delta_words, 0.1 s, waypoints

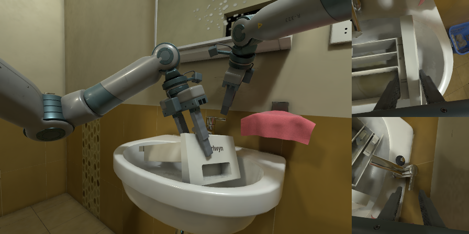R 187 8 599, 2 77 64, 47 -57 68, 42. L 70 128 433, 38 92 -2, 64 -28 -72, 45. Camera 299, 0 9 100, 100 -4 0

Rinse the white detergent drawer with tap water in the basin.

R right 0 L left 15 up 29 near 10 tipnear 4 cw 10 close 10
